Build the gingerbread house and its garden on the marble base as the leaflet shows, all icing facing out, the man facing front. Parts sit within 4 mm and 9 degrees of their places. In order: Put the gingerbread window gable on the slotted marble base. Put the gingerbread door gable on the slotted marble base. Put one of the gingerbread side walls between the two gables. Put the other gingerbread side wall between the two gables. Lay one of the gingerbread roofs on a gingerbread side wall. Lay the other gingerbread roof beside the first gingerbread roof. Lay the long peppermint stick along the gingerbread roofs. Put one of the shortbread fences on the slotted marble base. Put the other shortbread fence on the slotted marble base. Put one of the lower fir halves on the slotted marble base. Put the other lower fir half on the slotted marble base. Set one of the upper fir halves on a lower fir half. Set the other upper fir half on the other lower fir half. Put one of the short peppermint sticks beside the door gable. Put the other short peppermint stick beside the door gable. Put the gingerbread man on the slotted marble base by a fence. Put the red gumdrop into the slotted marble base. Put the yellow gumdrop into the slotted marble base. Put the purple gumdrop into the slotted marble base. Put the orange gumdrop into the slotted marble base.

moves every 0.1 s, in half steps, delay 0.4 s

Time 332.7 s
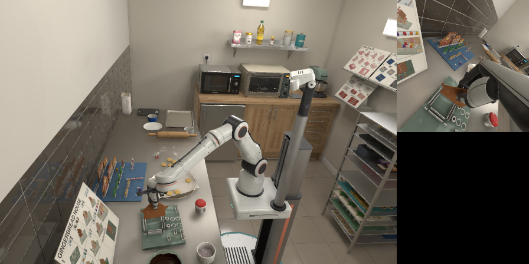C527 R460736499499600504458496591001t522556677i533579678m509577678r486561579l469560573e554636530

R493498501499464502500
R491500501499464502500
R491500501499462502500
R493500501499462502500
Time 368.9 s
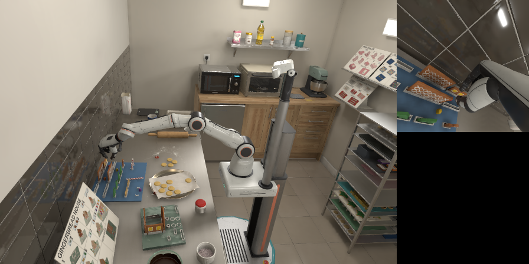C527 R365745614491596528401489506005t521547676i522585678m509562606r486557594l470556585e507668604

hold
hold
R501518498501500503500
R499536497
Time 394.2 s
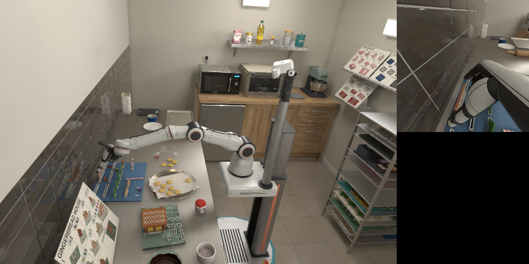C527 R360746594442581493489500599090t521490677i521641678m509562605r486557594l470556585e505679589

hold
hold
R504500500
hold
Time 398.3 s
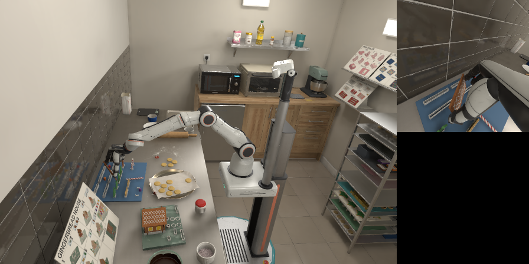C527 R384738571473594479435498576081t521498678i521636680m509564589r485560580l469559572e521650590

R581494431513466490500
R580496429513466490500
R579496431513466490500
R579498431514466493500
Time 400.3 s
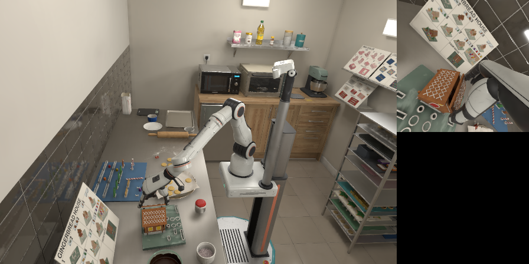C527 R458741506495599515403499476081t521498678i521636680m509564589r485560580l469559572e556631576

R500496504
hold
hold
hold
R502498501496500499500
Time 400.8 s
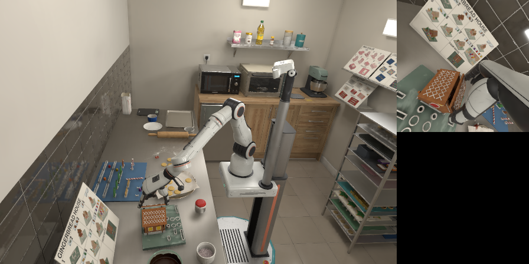C527 R458741506496599515403499476081t521498678i521636680m509564589r485561579l469559572e556631576

R502500501492500499500
R502502501492500499500
R502502501492500499500
R503506497494500500500
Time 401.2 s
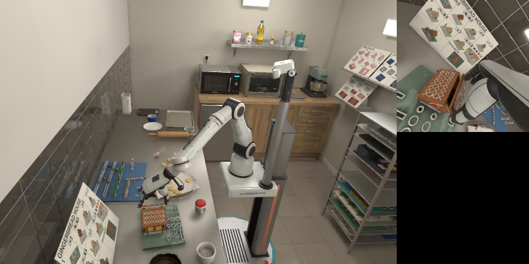C527 R457741506496599514403500476081t520498678i521636680m509564589r486561579l469559572e556631577

R504508495
R503506497
R502502501
hold
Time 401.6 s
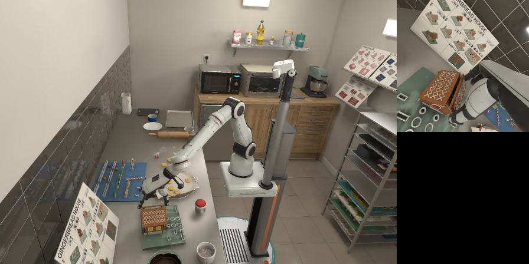C527 R458742506497600509403499476081t520498678i521636680m509564589r486561579l469559572e556630578

hold
Rt501506501
hold
Rt501505501i500496501
Rt500502500i500499500
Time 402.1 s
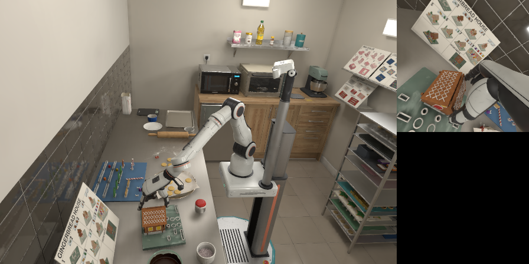C527 R458744505497600508403499476081t521498678i521636680m509564589r486561579l469559572e555631577

R503496503t500499500i500501500
R503484503
R501468503
R501454503
R501448503t500497500i500503499m500498506r500500504l501498503
R501450503t500496500i500504499m500497510r500498505l501496505
R501460503t501496499i500506498m500497511r500497510l501497508
R502478501t501498499m500500509l500499504
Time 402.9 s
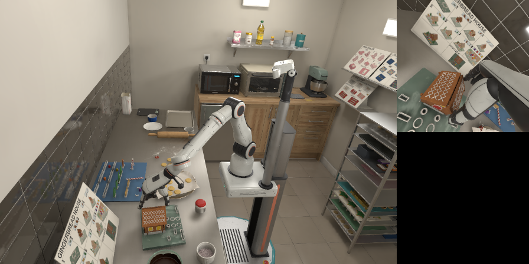C527 R458741505497600508403499476082t520496677i521635680m509564589r486561579l469559572e556630578

R501490503t501498499m500501506r500500505l501500502
Rr500500503l501500502
R501498503i500507498m500500502r500500503
Rl500500502
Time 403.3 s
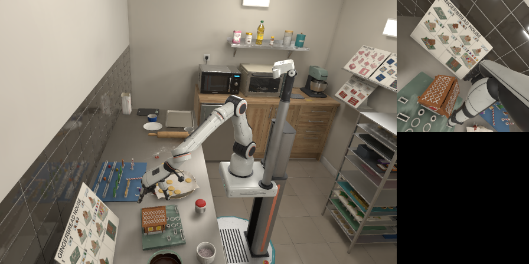C527 R458731505497600508403499476085t521493677i521637680m509561598r486559585l469556577e559628581

Rt500499500i500508498l501499502
Rt500497500i500508498r500500501
Rt500495499i500509497
Rt500495499i500507498r500500501l500500501
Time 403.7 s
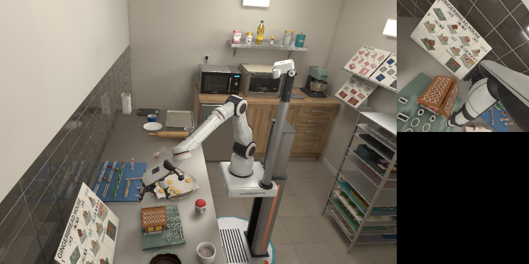C527 R458730505497600508403499476087t521491676i521636680m509562605r486558592l470556581e559628581

Rl500501501
hold
hold
hold
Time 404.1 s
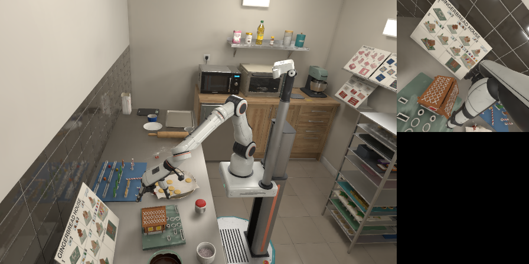C527 R458730505497600508403499476094t521488676i521644678m509562605r486558593l470555583e559628581

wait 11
R492506525498508499500t500509501i500495501
R481514548496518499500t500515501i500489501
R469522572496528500500t500515501i500488501
R464528585496534500500t500512500i500491499
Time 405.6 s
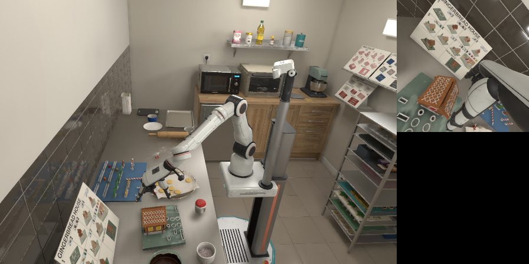C527 R458730505497600508403499476098t521484675i521647677m509562605r486558594l470555584e559628581

R462532590496538500500t500512500i500491499
R459530591495538502500t500513500i500489500
R460530590495538502500t500513500i500488500
R460530590497538503500t500511500i500487500
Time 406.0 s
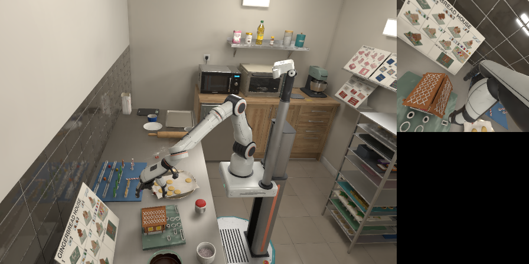C527 R452735519499600505400499495075t521501677i521633678m509562605r486558594l470555584e557628583

R461530588497538503500t500509496i500488496
R461530586496538505500t500509490i500488487
R460528585496538505500t501510483i502488479
R460530583498538506500i502490483
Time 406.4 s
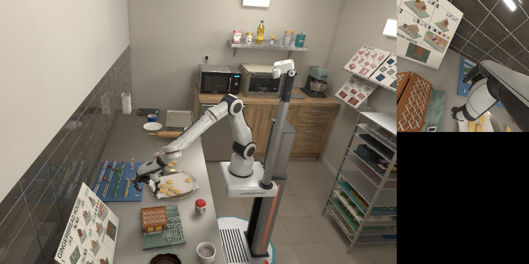C527 R444741535499600501402499520055t521515677i521620678m509562605r486558594l470555584e554629585

R462528579498538506500t501504490i502490491
R466526575498538506500t501507494i501490499
R467524573498538506500t501512495i501489500
R467524571498538506500t501510497i500495500
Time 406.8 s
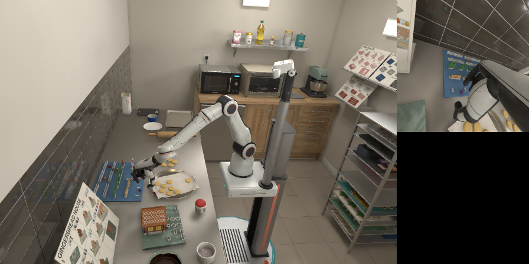C527 R435748553497600497412499547032t522529663i523602661m509562605r486558594l470555584e547631586

R469524567500538506500t501506499i500496500
R468522563500538506500i500498500
R471520557500538506500
R473520556500538506500t500502500
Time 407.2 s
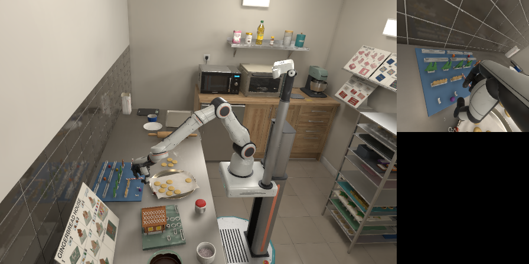C527 R426754569493600495428498570016t523538655i525590657m509562605r486558594l470555584e540635587

R474520554500538506500t500504500
R476518549500536506500t500501499i500497499r500500499
R481514538500530506500t500501500i500499500r500499500
R487508527500522504500i500498499
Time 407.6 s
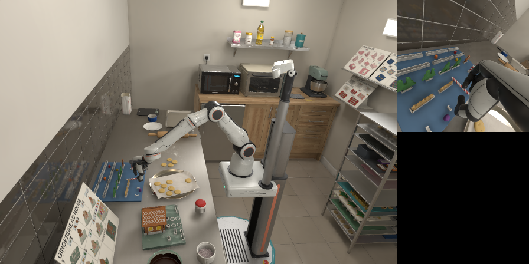C527 R419759582488599496452497587012t524542655i525588657m509562605r486558594l470555584e531641588

R494502515501512503500t500502500i500501500
R500500504t500502500
hold
hold
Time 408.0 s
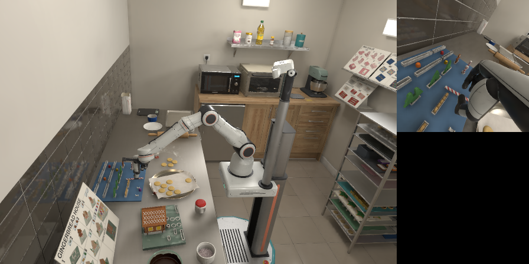C527 R414763592483599499475497597009t524544654i525587657m509562605r486557593l470555584e524648588

R502518501
R502538501
R502548501502500501500
R502540501
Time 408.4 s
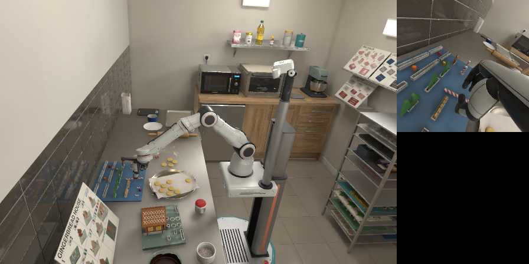C527 R413763593483598500478496597007t524546654i525587656m509562605r486557594l470556584e522650588

R502520501
hold
hold
Rt500502501i500497500
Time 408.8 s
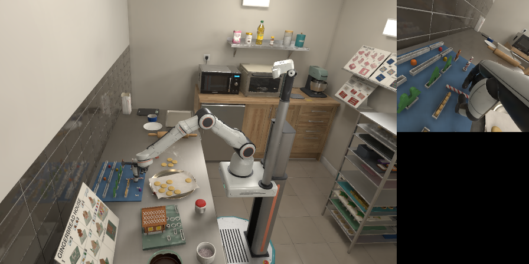C527 R413772593483598501478495597007t524546654i525587656m509562605r486557594l470556584e520653587

Rt500504500i500495500
hold
Rt500504500i501495500
Ri501495500
Rt500503500i501495500
